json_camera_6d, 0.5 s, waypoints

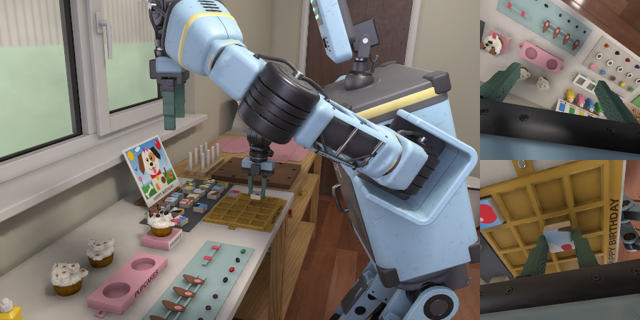R 61 118 1488, -4 97 25, 95 11 -29, 36. L -131 -86 829, -2 95 30, -1 30 -95, 110. Base. Camera 605, 2 -95 -30
{"right": {"position": [0.061, 0.118, 1.488], "rotation": [0.306, -0.223, 0.926, 0.951, 0.114, -0.287], "gripper": 0.036}, "left": {"position": [-0.131, -0.086, 0.829], "rotation": [1.000, 0.026, -0.006, -0.013, 0.300, -0.954], "gripper": 0.110}, "base": [0.000, 0.000, 0.000]}

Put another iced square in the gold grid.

{"right": {"position": [0.060, 0.143, 1.496], "rotation": [0.308, -0.222, 0.925, 0.951, 0.114, -0.289], "gripper": 0.035}, "left": {"position": [-0.131, -0.086, 0.828], "rotation": [1.000, 0.026, -0.005, -0.013, 0.300, -0.954], "gripper": 0.110}, "base": [0.000, 0.000, 0.000]}
